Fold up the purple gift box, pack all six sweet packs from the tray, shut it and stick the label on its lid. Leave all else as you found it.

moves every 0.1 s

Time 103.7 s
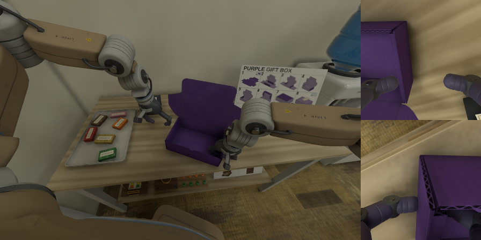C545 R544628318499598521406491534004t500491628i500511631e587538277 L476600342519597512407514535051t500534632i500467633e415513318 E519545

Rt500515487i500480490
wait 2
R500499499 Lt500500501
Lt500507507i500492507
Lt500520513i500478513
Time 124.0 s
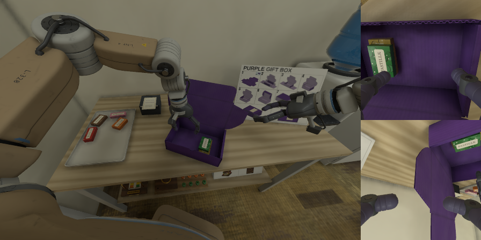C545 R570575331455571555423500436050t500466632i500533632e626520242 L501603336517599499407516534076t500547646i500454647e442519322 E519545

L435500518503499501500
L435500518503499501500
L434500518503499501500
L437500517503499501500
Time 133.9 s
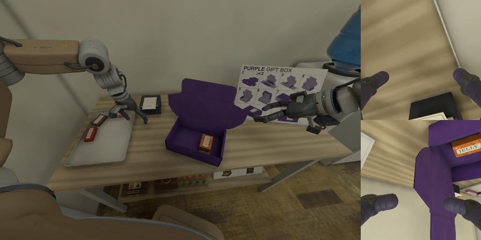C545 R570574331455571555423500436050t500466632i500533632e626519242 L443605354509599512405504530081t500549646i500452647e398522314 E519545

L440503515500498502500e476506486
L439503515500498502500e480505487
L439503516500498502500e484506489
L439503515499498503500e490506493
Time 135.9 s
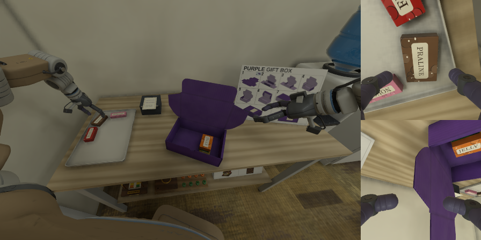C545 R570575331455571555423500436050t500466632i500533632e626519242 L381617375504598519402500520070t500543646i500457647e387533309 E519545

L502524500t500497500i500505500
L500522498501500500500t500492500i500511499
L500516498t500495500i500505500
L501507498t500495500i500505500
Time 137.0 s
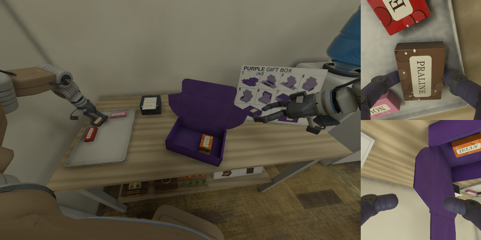C545 R570575331455571555423500436050t500466632i500533632e626519242 L381626375504598520402500520047t500533646i500469646e387538309 E519545

L500481499t500486497i500520495
L501468499t500485497
L502473498
hold
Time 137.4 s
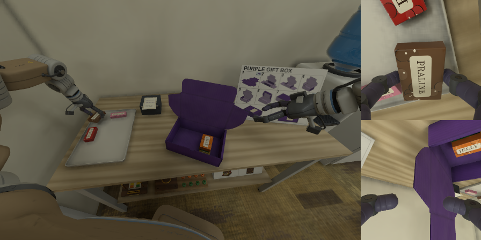C545 R570575331455571555423500436050t500466632i500533632e626519242 L381618375504598520402500520046t500532646i500469646e386535308 E519545

hold
hold
L510487496500501500500
L521477493500502500500
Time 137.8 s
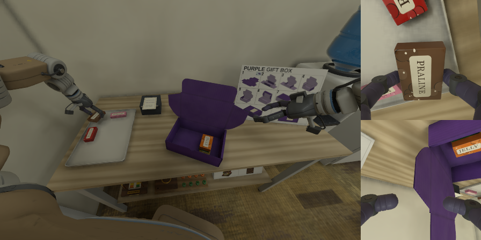C545 R570575331455571554423500436050t500466632i500533632e626519242 L383616374504598520402500521046t500532646i500469646e386534307 E519545

L538479488500502500500
L550488484500502500500
L557493482500502500500
L558494482
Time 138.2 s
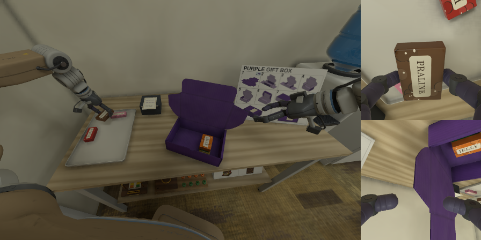C545 R570575331455571555423500436050t500466632i500533632e626519242 L401610369504598521403499523046t500532646i500469646e383532305 E519545

L559493481499502499500
L558493482499502499500
L558494481499502499500e519492515
L560494481499502499500e525485517
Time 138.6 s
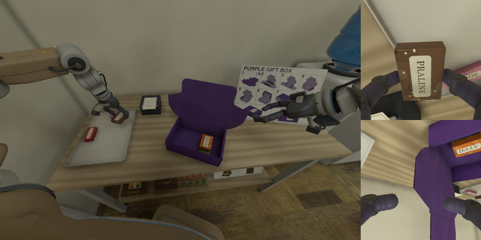C545 R570575331455571555423500436050t500466632i500533632e626519242 L425608362504598521403499526046t500532646i500469646e388529309 E519545

L559493482500502499500e530483518
L558492482500502499500
L559493482499503499500e538484518
L558493482e544483517
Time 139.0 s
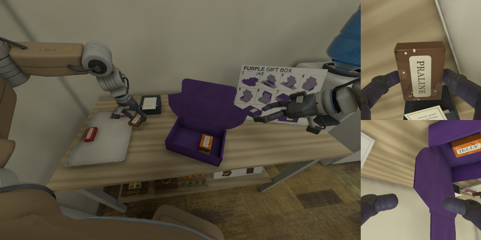C545 R570575331455571555423500436050t500466632i500533632e626519242 L449606355505598520404499529046t500532646i500469646e401523316 E519545

L557493482499502500500e545486515
L556493482500502500500e547492513
L555495482500502499500e548496511
L554497483500502499500e549497508
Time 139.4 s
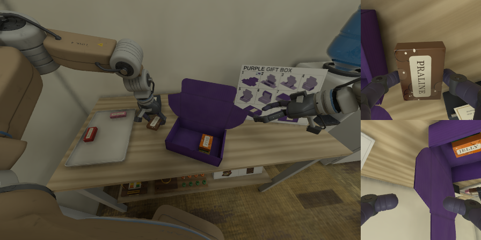C545 R570575331455571555423500436050t500466632i500533632e626519242 L473604348505598520405499531046t500532646i500469646e420518321 E519545

L552497484500502499500e550493503
L552497483500502500500e552491498
L553497483500502500500e553494495
L550499484500502499500e549501494
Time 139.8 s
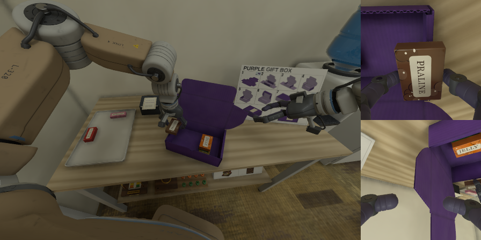C545 R570575331455571555423500436050t500466632i500533632e626519242 L495603342506598520406499534046t500532646i500469646e442515321 E519545

L542509487e541509495
L531521490500501499500
L516529495
L504530498
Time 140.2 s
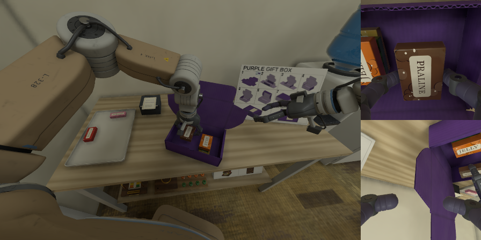C545 R570574331455571555423500436050t500466632i500533632e625519242 L509611338506598519406499535046t500532646i500469646e455520320 E519545

L498531499
L498531499
L498525499
L499517499t500490498i500516496
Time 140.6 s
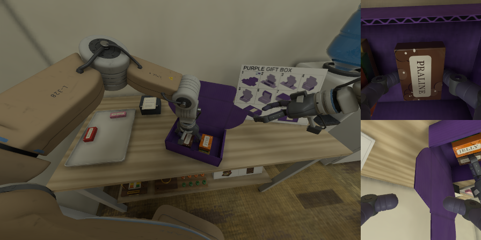C545 R570574331455571555423500436050t500466632i500533632e626519242 L509623338506598519406499535046t500532646i500469646e457529321 E519545

L499508499t500497499i500505499
L498502499t500501500i500499500
Lt500503500i500497500
Lt500504500i500495500
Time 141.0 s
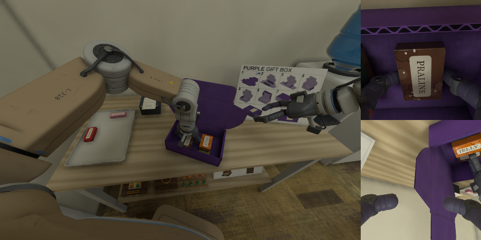C545 R570574331455571555423500436050t500466632i500533632e626519242 L509626338507598519406500535050t500534646i500467646e457531321 E519545

Lt500505500i500494500
Lt500503500i500494500
hold
L499496499i500497500
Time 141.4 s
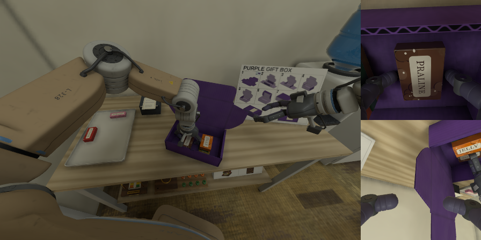C545 R570574331455571555423500436050t500466632i500533632e626519242 L509626338507598519406500535060t500538646i500462646e457531321 E519545

L499481499
L499465499i500499500
L499457499i500501500
L497457500t500506500i500496500
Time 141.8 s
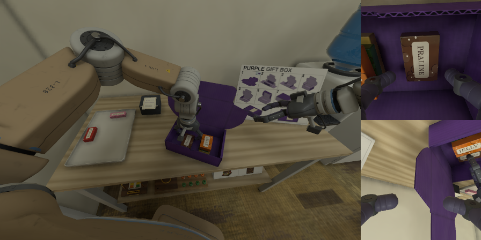C545 R570574331455571555423500436050t500466632i500533632e626519242 L509614338507598520406500535061t500538646i500461646e455523321 E519545

L485463504
L471472507499498500500
L457485506498496500500
L448495504498494501500e456493504
